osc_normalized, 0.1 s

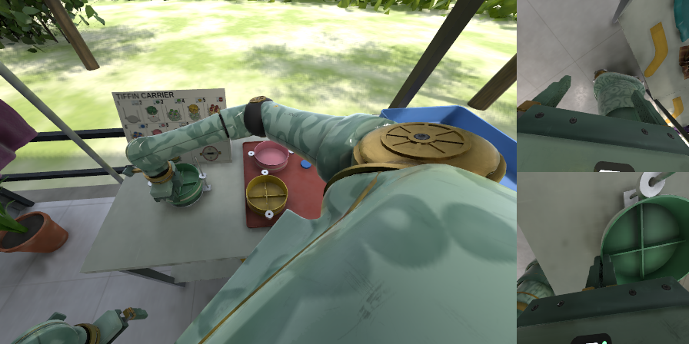R 506 -101 880, 2 3 -100, 78 -63 0, 3. L 343 218 769, 0 0 -100, 0 -100 0, 110. Base. Head -50 52. Camera 110 -57 1384, 40 -47 -78, -76 -65 0

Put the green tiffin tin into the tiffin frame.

[0.000, -0.002, -0.050, 0.000, 0.000, 0.000, 0.99, 0.000, 0.000, 0.000, 0.000, 0.000, 0.000, -1.00, 0.000, 0.000, 0.000, 0.000, 0.000]
